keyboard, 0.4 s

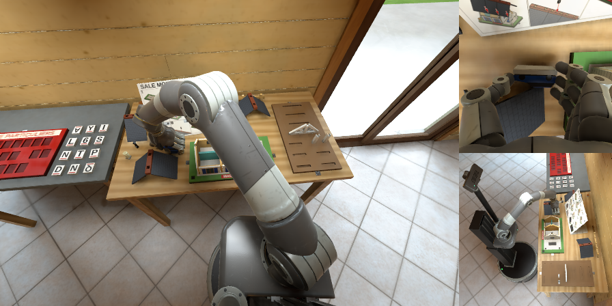R -299 768 542, 2 98 20, 100 -2 1, 80, tips 0 -54 176, 30 46 178, 0 50 178, -30 45 178. Base. Head 1 57. Camera 811, 0 83 55, 100 0 0

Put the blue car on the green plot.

> d3 r30 x15
